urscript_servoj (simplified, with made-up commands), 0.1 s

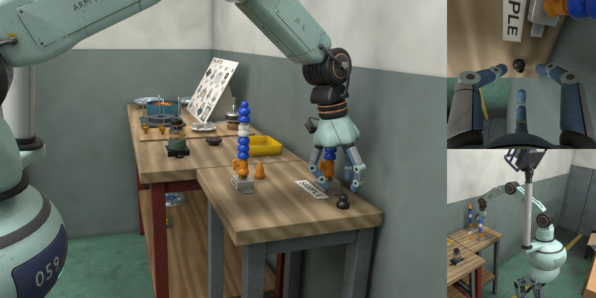R joints -29 49 72 -15 42 40, 575 303 861, 22 0 -98, 98 -1 22, 56, tips 0 -36 147, 31 18 146, -32 18 146. Torso joints 268. Base. Camera 383 -503 1162, -9 96 -28, 100 9 1
servoj([-0.5104, 0.8512, 1.2600, -0.2690, 0.7309, 0.6943])
rq_move(154)
set_thumb([0.000, -0.036, 0.147])
set_index([0.031, 0.018, 0.146])
set_middle([-0.032, 0.018, 0.146])
set_torso([0.268])
set_base([0.000, 0.000, 0.0000])

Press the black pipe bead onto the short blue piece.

servoj([-0.5088, 0.8617, 1.2522, -0.2713, 0.7259, 0.6943])
set_index([0.032, 0.017, 0.146])
